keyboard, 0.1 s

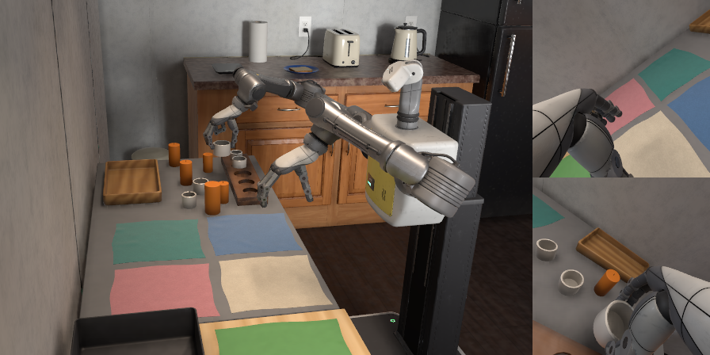R -140 719 2070, -1 100 0, -99 -1 -12, 55, tips 13 15 134, 26 85 135, 7 87 136, -11 47 60. L 66 630 1415, 0 100 0, 98 0 22, 104, tips 9 10 133, 25 -112 135, 7 -113 135, -11 -113 131. Base. Camera 853, 1 38 93, 100 -3 0

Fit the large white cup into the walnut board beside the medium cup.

R> d17 s3 x15
